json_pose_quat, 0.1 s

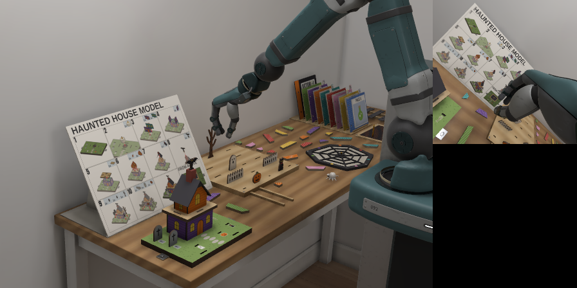R 54 -518 1038, -4 -6 -100, 1 -100 6, 15, tips 15 32 125, 22 61 126, 4 62 126. Base. Camera 1370 492 1620, -74 -58 -35, -63 78 3
{"arm": {"position": [0.054, -0.518, 1.038], "rotation": [0.030, 0.999, 0.005, -0.020], "gripper": 0.015, "thumb": [0.015, 0.032, 0.125], "index": [0.022, 0.061, 0.126], "middle": [0.004, 0.062, 0.126]}, "base": [0.000, 0.000, 0.000]}

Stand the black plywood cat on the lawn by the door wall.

{"arm": {"index": [0.022, 0.062, 0.126]}, "base": [-0.063, 0.000, -0.001]}
